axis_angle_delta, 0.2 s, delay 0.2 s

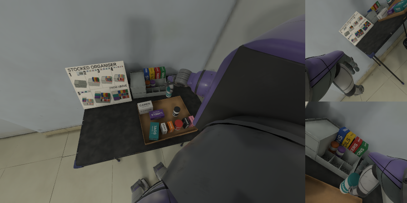R 396 -414 887, 2 -1 -100, 89 -45 2, 23, tips 15 20 125, 15 72 126, 7 45 63, -10 42 56. L 176 455 881, 27 3 -96, -81 54 -21, 40, tips 15 -19 124, 24 -74 125, 6 -75 125, -10 -40 66. Base. Head -35 55. Camera 72 -41 1417, 47 -33 -82, -57 -82 0

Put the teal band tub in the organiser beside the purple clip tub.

right position: 9.1 -1.0 0.6; rotation: -0.46 -0.89 0.00 7.2; gripper: 0.8; thumb: 0.1 0.9 -0.1; index: 0.1 -0.9 -0.1; middle: 0.0 0.0 0.0; ring: 0.0 0.0 0.0
left position: 0.0 0.0 0.0; gripper: 4.0; thumb: 0.0 0.0 0.0; index: 0.0 0.0 0.0; middle: 0.0 0.0 0.0; ring: 0.0 0.0 0.0
base: 0.0 0.0 0.0
